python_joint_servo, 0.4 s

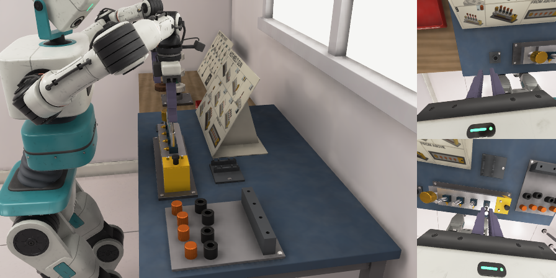R joints 127 37 -104 112 120 -88 72, 373 -131 190, 0 0 -100, -1 -100 0, 11. L joints 113 66 -88 121 -70 105 -119, 353 284 180, 0 0 -100, 7 -100 0, 21. Torso joints 332. Base. Camera 294 -1216 627, 15 89 -43, 99 -17 -1
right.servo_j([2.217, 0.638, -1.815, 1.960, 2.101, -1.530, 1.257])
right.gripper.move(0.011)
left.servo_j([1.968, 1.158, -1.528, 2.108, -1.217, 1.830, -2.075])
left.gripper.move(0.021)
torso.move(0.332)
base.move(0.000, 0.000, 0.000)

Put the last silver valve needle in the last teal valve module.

right.servo_j([2.178, 0.642, -1.863, 2.009, 2.042, -1.458, 1.279])
right.gripper.move(0.000)
left.servo_j([1.967, 1.159, -1.529, 2.109, -1.219, 1.828, -2.075])
